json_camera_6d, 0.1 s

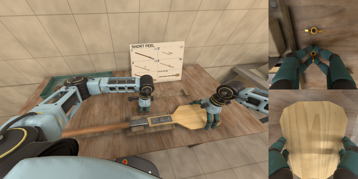R 391 147 529, 0 66 75, 14 75 -65, 112, tips 18 -74 125, 19 77 124, -19 78 123, -19 -75 125. L 56 122 576, 0 66 75, -7 -75 66, 0, tips 19 8 131, 19 -8 131, -19 -8 131, -19 8 131. Base. Head 17 49. Camera 1357, 0 -66 -75
{"right": {"position": [0.391, 0.147, 0.529], "rotation": [0.991, -0.105, 0.088, 0.137, 0.746, -0.652], "gripper": 0.112, "thumb": [0.018, -0.074, 0.125], "index": [0.019, 0.077, 0.124], "middle": [-0.019, 0.078, 0.123], "ring": [-0.019, -0.075, 0.125]}, "left": {"position": [0.056, 0.122, 0.576], "rotation": [-0.998, 0.051, -0.044, -0.067, -0.752, 0.656], "gripper": 0.000, "thumb": [0.019, 0.008, 0.131], "index": [0.019, -0.008, 0.131], "middle": [-0.019, -0.008, 0.131], "ring": [-0.019, 0.008, 0.131]}, "base": [0.000, 0.000, 0.000], "head": [0.301, 0.852]}

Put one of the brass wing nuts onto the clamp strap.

{"right": {"position": [0.390, 0.148, 0.531], "rotation": [0.991, -0.104, 0.088, 0.137, 0.749, -0.649], "gripper": 0.112, "thumb": [0.018, -0.046, 0.133], "index": [0.019, 0.035, 0.134], "middle": [-0.018, 0.034, 0.133], "ring": [-0.018, -0.042, 0.133]}, "left": {"position": [0.056, 0.121, 0.577], "rotation": [-0.998, 0.051, -0.043, -0.067, -0.752, 0.656], "gripper": 0.000, "thumb": [0.019, -0.001, 0.127], "index": [0.019, 0.005, 0.125], "middle": [-0.019, 0.004, 0.125], "ring": [-0.019, -0.005, 0.125]}, "base": [0.000, 0.000, 0.000], "head": [0.301, 0.852]}
